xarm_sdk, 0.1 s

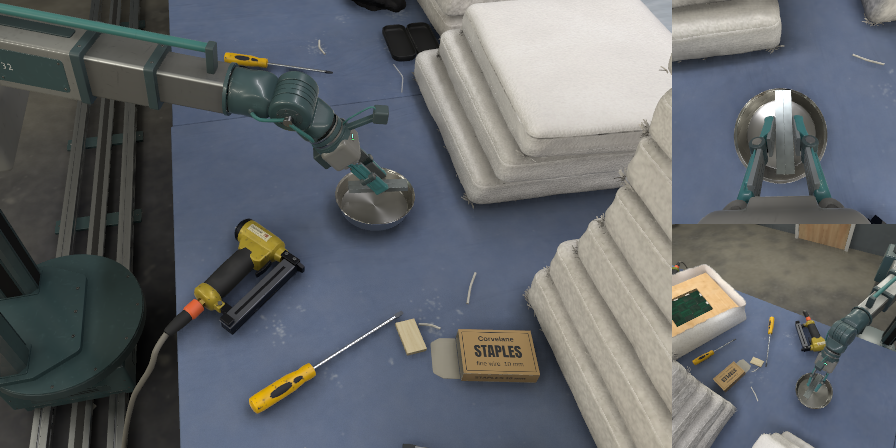R 779 -250 88, 61 -10 -78, -16 -99 0, 21. Camera 548 -975 834, 14 64 -75, 98 -21 0
arm.set_servo_cartesian([779.1, -249.9, 87.8, 179.6, -38.4, -8.9])
arm.set_gripper_position(186)

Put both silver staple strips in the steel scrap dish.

arm.set_servo_cartesian([778.2, -244.6, 80.8, 179.8, -38.3, -8.2])
arm.set_gripper_position(2)
